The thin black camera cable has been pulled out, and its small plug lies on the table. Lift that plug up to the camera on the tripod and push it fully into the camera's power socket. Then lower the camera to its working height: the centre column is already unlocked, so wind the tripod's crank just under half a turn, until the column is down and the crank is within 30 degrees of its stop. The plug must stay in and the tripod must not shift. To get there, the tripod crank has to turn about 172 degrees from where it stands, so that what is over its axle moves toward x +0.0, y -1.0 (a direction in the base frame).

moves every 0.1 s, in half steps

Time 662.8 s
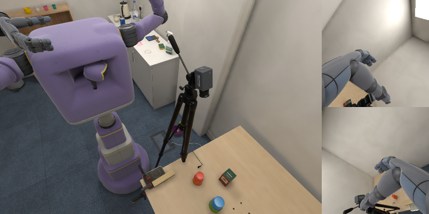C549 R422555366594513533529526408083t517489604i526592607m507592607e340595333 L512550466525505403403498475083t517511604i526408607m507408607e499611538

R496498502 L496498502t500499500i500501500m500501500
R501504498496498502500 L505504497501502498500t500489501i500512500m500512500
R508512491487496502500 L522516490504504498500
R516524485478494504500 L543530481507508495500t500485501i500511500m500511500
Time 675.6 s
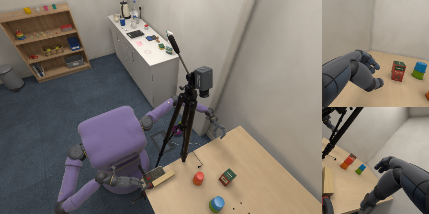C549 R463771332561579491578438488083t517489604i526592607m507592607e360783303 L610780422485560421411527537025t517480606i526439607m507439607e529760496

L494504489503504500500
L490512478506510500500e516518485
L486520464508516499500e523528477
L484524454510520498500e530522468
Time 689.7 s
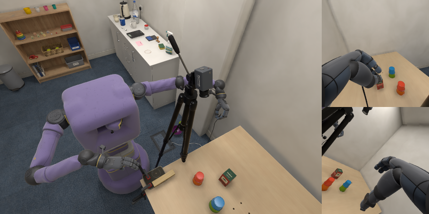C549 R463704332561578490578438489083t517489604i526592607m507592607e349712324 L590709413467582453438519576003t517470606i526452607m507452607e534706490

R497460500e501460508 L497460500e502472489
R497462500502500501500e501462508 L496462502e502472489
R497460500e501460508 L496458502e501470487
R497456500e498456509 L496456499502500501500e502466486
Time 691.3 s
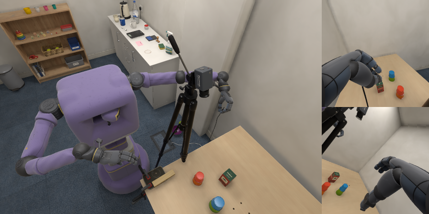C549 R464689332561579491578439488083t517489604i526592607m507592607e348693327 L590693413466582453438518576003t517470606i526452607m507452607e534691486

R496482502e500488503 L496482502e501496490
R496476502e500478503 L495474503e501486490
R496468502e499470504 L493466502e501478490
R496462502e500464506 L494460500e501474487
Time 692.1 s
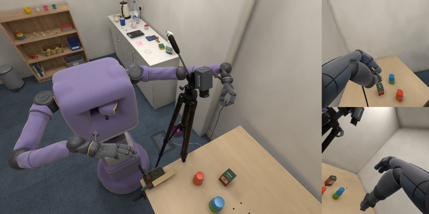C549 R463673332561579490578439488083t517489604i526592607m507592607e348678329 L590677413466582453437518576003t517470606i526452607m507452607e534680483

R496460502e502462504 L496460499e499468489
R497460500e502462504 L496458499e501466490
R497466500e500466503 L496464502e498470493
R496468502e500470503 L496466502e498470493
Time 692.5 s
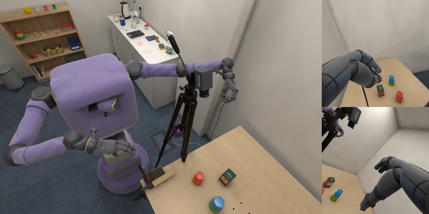C549 R463666332561579490578439488083t517489604i526592607m507592607e348670330 L590670413466582453437518576003t517470606i526452607m507452607e533673482

R496468502e500470503 L496466502t497484493e498470493
R496464502e500466503 L496464502e499470492
R496466502e500466503 L496464502e498470493
R496464502e502466504 L496462502e498468493
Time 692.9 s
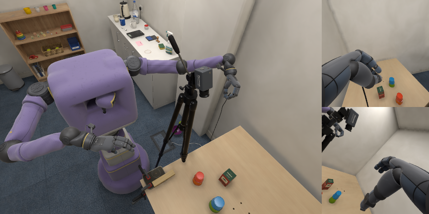C549 R463659332561579490578439488083t517489604i526592607m507592607e347663331 L590663413466582453437518576003t517470605i526451607m507451607e533666481

R496458502e502462504 L494458500e499464492
R497456500e502458504 L494456500e499460492
R497458500e500458503 L496454502e500458494
R496460502e502462501 L496458502e500462494
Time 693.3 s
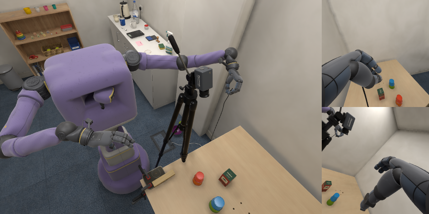C549 R464650332561579490578439488083t517489604i526592607m507592607e347654331 L590654413466582453438518576003t517470605i526451607m507451607e533657480

R496466502e502468501 L496464502e499468492
R496464502e500466503 L494464500e498468493
R496456502e502458501 L496458502e500460494
R496456502e502460501 L496456502e499462492
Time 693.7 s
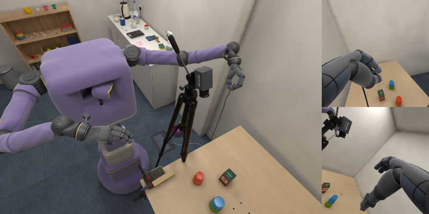C549 R464642332561579490578439488083t517489604i526592607m507592607e347646332 L590647413466582453437518576003t517470605i526451607m507451607e533649480

R496460502e502462501 L496458502e499464492
R496460502e502462501 L494460500e500464494
R497462500e502464501 L494460500e500464494
R497460500e502462501 L494458500e501462493
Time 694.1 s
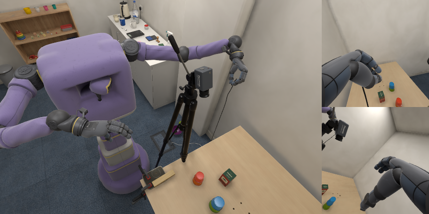C549 R464633332561579490578439488083t517489604i526592607m507592607e347637332 L590637413466582453437517576003t517470605i526451607m507451607e533642479

R496460502e502462501 L496458502e501462493
R496462502e500464500 L496460502e501464493
R496464502e502468501 L496462502e499468492
R494462500e502466501 L496462502e499466492
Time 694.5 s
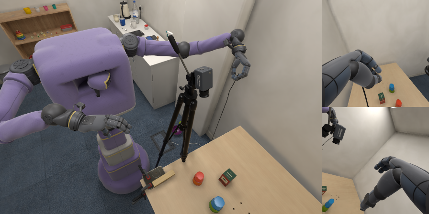C549 R464625332561579491578439488083t517489604i526592607m507592607e347629332 L591629413466581453437518576003t517470605i526451607m507451607e533634478

R496458502e500460500 L494460500e500462494
R496458502e502460501 L494458500e500462494
R496460502e502462501 L493458502t497485495m500506497e501464493
R496460502e502462501 L494456500e499462492
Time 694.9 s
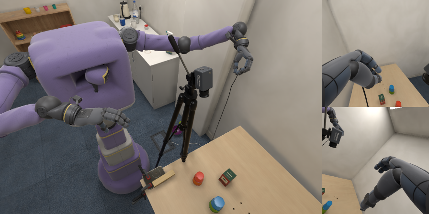C549 R464617332561579490578439488083t517489604i526592607m507592607e347621332 L590621413466582453438518576003t517470605i526451607m507451607e533626478

R496456502e502458501 L496456502e499460492
R496460502e500460500 L496458502e497462495
R496468502e500466500 L496466502e498464496
R494474500e500474500 L496474502501500498500e500474494
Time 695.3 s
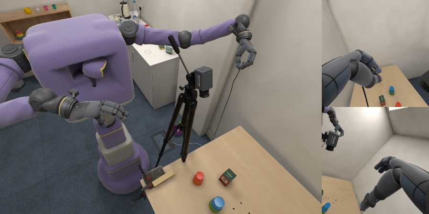C549 R464610332561579491578439488083t517489604i526592607m507592607e347612332 L591614413466582453437517576003t517470605i526451607m507451607e532617477

R494480500e500482500 L493480502e501486493
R496490502 L493488502
hold
hold
hold
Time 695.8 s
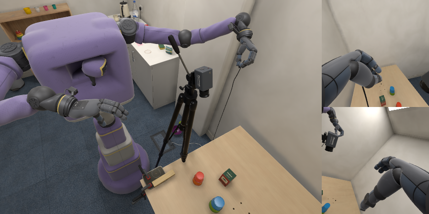C549 R464608332561579491578439488083t517489604i526592607m507592607e347610332 L591612413466582454438517576003t517470605i526451607m507451607e532616477

hold
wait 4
Rt506503501i500502500m500502500
Rt531523501i500510497m500510497
Rt549549489i500520493m500520493
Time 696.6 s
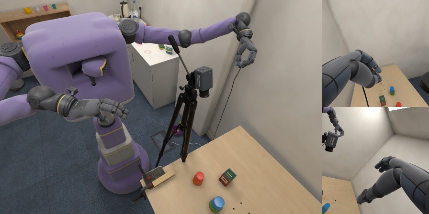C549 R464608332561579491578439488082t536500606i526598605m507598605e347610332 L591612413466582454438517576003t517470605i526451607m507451607e532616477

Rt543570472i500528486m500528486
Rt510575460i500524485m500524485
Rt485556468i500514489m500514489
Ri500508492m500508492 L494496500
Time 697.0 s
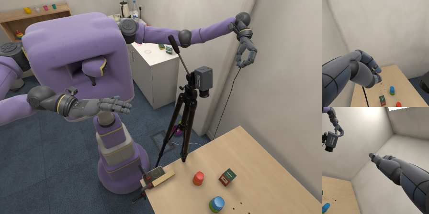C549 R464608332561579491578439488032t565577569i526624591m507624591e347610332 L591612413466582454438517576003t517470605i526451607m507451607e532616477

Rt490509495i500506494m500506494
Rt494503500
R499500507501498498500t497501500 L493496499502500501500
R506506521501496498500 L488494495503498503500
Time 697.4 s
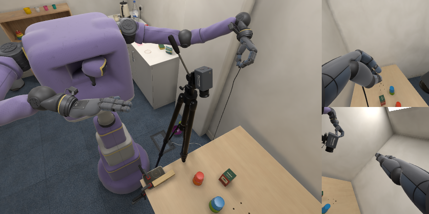C549 R464608333561579492578438489027t552587564i526630585m507630585e347610332 L590611412466582454437516576003t517470605i526451607m507451607e532616477

R515514537500494500500i500501499m500501499 L484492488508496507500
R525520554498490499500t500501499 L479492484512494508500
R533526569498488499500 L477490480513494509500
R538534578500486500500 L474488478515494510500
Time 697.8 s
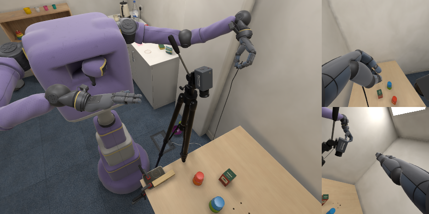C549 R471613346562578496578438495027t552588563i526631584m507631584e353614333 L586610408462583460433505574003t517470605i526451607m507451607e533614475

R541536586501484498500 L471488475519492511500
R541536586501484498500 L468488472521492513500
R541534586500484497500 L465488470519492514500
R541536586500484497500 L467488471519492514500
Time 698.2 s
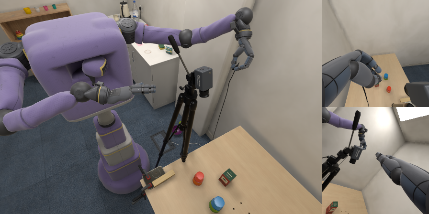C549 R480621362563578503578437503027t552588563i526631584m507631584e365620337 L581609403456584469430489570003t517470605i526451607m507451607e533611468

R541536586500484500500 L467486471521490513500
R543536585500486500500 L467486471522490514500
R541536586500484497500 L467488471521492516500
R541534586500484497500 L467488471519492514500
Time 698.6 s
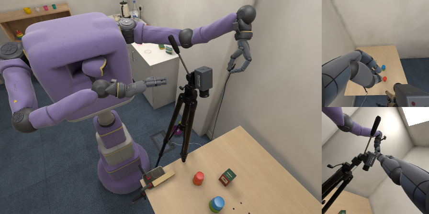C549 R492630384562577512576436514027t552588563i526631584m507631584e378626343 L574607396447583480427468561003t517470605i526451607m507451607e532606459

R541536586501484498500 L464488471521490513500
R541536586501484498500 L464488471522490514500
R544532583500486497500e557488539 L464490474521492513500
R547528580498486499500e561470540 L459492477519492511500
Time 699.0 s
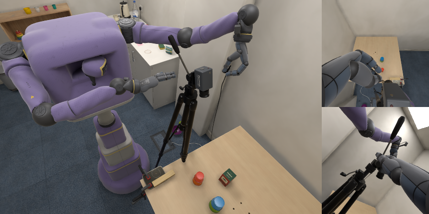C549 R501637400562577518574436521027t552588563i526631584m507631584e391628352 L568605390441580489427454551003t517470605i526451607m507451607e530600450

R549522572498490499500e560478547 L458496485516492512500
R551514555501494498500 L462498488515494510500e494486489
R548504539 L467496492512496508500e497482497
R539498526 L474496496508498507500e497486503
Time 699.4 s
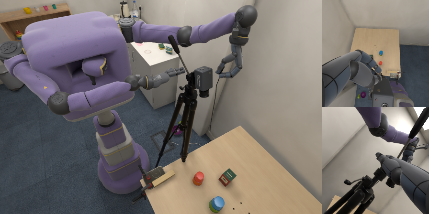C549 R513641413561576522572435525027t552588563i526631584m507631584e403624362 L560605387435576494429443541003t517470605i526451607m507451607e529597447

R525496517 L477500499505498504500e502492501
R515494510 L481496497503498503500e499492502
R505498507 L487498499e498494499
L492496501
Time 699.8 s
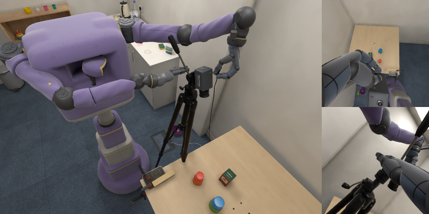C549 R518641416561576522572435525027t552588563i526631584m507631584e407622367 L557605386433575496430440539003t517470605i526451607m507451607e529596448

L493498502500500500500
R496498502
hold
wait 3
R493496502 L492496503
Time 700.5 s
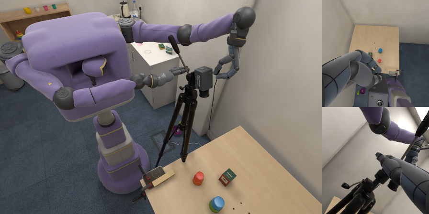C549 R518641416561576522572435525027t552588563i526631584m507631584e407622367 L557605386433574496430440539003t517470605i526451607m507451607e529596448

hold
hold
hold
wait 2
R496500499
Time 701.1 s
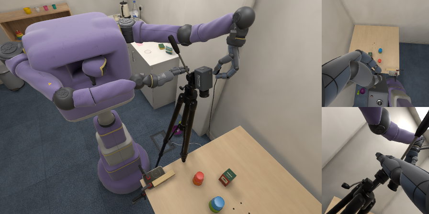C549 R518641416561576522572435525027t552588563i526631584m507631584e407622367 L557605387433574496430440539003t517470605i526451607m507451607e529597449

R498502496
R500502494
R500500494
R500500494
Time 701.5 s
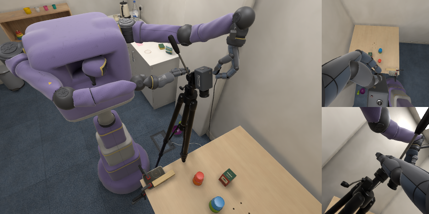C549 R518642414561576522572435525027t552588563i526631584m507631584e407621367 L557605387433574496430440539003t517470605i526451607m507451607e529597449

R498500496
R498498496
R497496495
R498496493 Lt498485494m500507496
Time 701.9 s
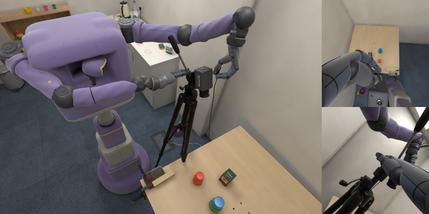C549 R519642413561576522572435525027t552588563i526631584m507631584e407619367 L557605387433574496430440539003t517470605i526451607m507451607e529597449

R498498493
R498498496
R495498503
hold
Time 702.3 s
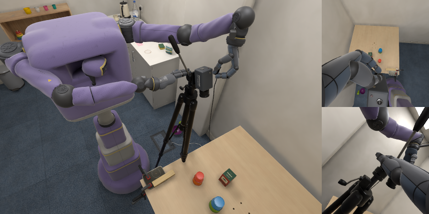C549 R520642412561576522572435526027t552588563i526631584m507631584e408618367 L557605387433574496430440539003t518470605i526452606m507452607e529597449

hold
R494496500
Rm500499500
hold
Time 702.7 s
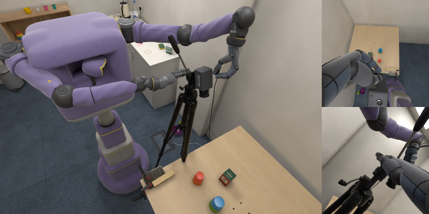C549 R519642412561576522572435526027t552588563i526630584m507630584e407619367 L557605387433574496430440539003t518470605i526452606m507452606e529597449

Ri500499500m500500499
Rm500499501
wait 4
L495498503
L493500505500502500500
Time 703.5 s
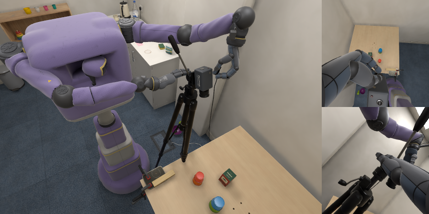C549 R519642412561576522572435526026t552588563i526630584m507630584e407618367 L557605387433574496430440539003t518470605i526452606m507452606e529597449

Rm500499501 L492504506500504500500e503496505
L491506508500506500500e504496511
L492504509500506500500e502498510
Ri500500501m500500501 L493504508500506500500e502498504
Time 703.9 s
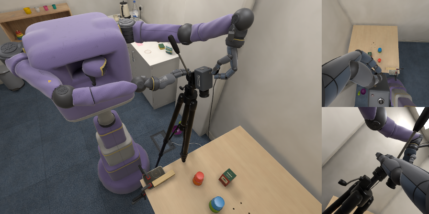C549 R519642412561576522572435526026t552588563i526629584m507629584e407618367 L556607388433574499432440542003t518470605i526452606m507452606e530597452

L492504506e503498503
Ri500501500m500499501 L493502505500502500500e502498501
L495498503500502500500e500496497
R496498502m500499500
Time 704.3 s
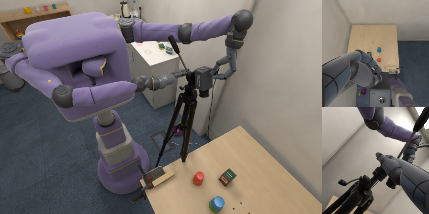C549 R519642412561576522572435526026t552588563i526630585m507630585e407618367 L556608389433574500433439543003t518470605i526452606m507452606e531597453

Rm500499501
hold
Rm500499501 L495498503
L493500505
L491502508
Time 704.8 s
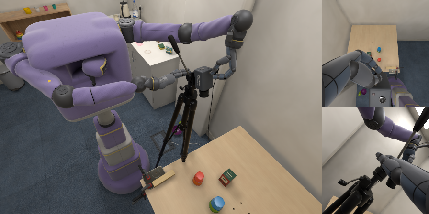C549 R519642412561576522572435526026t552588563i526630585m507630585e407619367 L556608389433574500433439543003t518470605i526452606m507452606e531597453

Rm500499500 L491502511
L491500511e501500517
L491500511e502496515
L491500508e502496510
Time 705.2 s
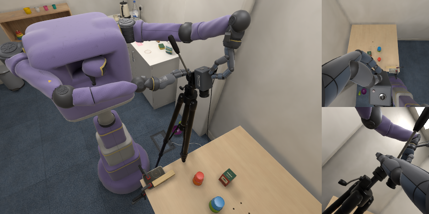C549 R520642412561576522572435526026t552588563i526630584m507630584e407619367 L555609391433574500433439543003t518470605i526452606m507452606e532598457

L492500506t496485495e501494511
R496498499 L492500506
R497496497 L491500508
R497496497 L489502509
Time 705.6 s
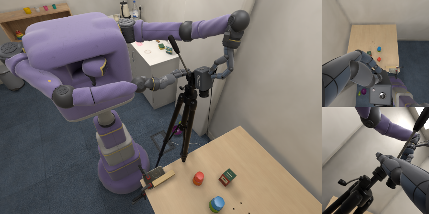C549 R520642412561576522572435526026t552588563i526630585m507630585e408618367 L555609392433574500433440543002t518469605i526451607m507451607e532597459

R497498497 L488504511
R497498495 L488504514
R498496493 L488504514
R499496492 L488506514t494488495i500513494m500508496
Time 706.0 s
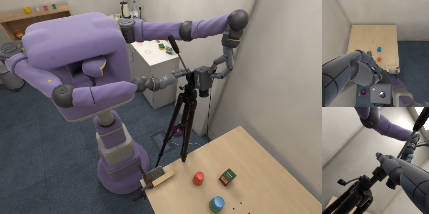C549 R520642412561576522571435527026t552588563i526630585m507630585e408617367 L554609393433575499433440544002t519468605i526450607m507450607e532597461

L487508515
R501498487 L485508514
R502498486 L485510514t499486495i500513494m500507497
R496496502500502500500 L497496500500500500500
